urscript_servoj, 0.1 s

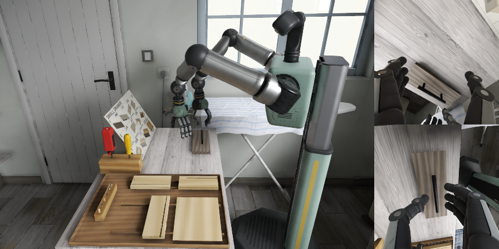R joints 119 11 -126 103 -57 27 -19, 481 -53 116, -9 -2 -100, -94 -31 10, 32, tips 0 -25 145, 23 24 146, 0 24 146, -23 24 146. L joints 118 14 -128 93 -59 25 -49, 561 96 124, 0 2 -100, 81 -59 -1, 120, tips 0 70 145, 23 -68 147, 0 -68 147, -23 -68 147. Torso joints 692. Base. Camera 76 1222 725, 33 -84 -42, -93 -36 -2
servoj([2.0790, 0.1893, -2.1923, 1.7983, -0.9865, 0.4662, -0.3325]) # right
rq_move(191) # right
set_thumb([0.000, -0.025, 0.145]) # right
set_index([0.023, 0.024, 0.146]) # right
set_middle([0.000, 0.024, 0.146]) # right
set_ring([-0.023, 0.024, 0.146]) # right
servoj([2.0538, 0.2458, -2.2294, 1.6243, -1.0330, 0.4353, -0.8589]) # left
rq_move(12) # left
set_thumb([0.000, 0.070, 0.145]) # left
set_index([0.023, -0.068, 0.147]) # left
set_middle([0.000, -0.068, 0.147]) # left
set_ring([-0.023, -0.068, 0.147]) # left
set_torso([0.692])
set_base([0.000, 0.000, 0.0000])

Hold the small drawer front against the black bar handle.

servoj([2.0787, 0.1878, -2.1927, 1.7954, -0.9874, 0.4687, -0.3341]) # right
rq_move(190) # right
set_thumb([0.000, -0.026, 0.145]) # right
servoj([2.0540, 0.2460, -2.2292, 1.6252, -1.0330, 0.4348, -0.8585]) # left
set_thumb([0.000, 0.069, 0.145]) # left
set_ring([-0.023, -0.068, 0.146]) # left
set_base([0.000, 0.000, 0.0004])
